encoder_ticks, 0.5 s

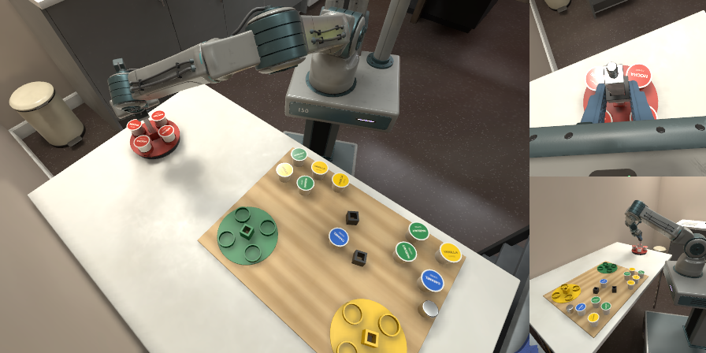R joints 12 62 -61 86 15 48 75, 353 -530 152, -46 -45 -77, -70 71 1, 27. Torso joints 483. Base. Camera 862 5 743, -52 -16 -84, -26 97 -3
2188,2759,1354,3025,2217,2596,2906,27,483,0,0,2048

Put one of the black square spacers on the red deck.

2203,2831,1396,3029,2247,2532,2938,0,483,0,0,2048
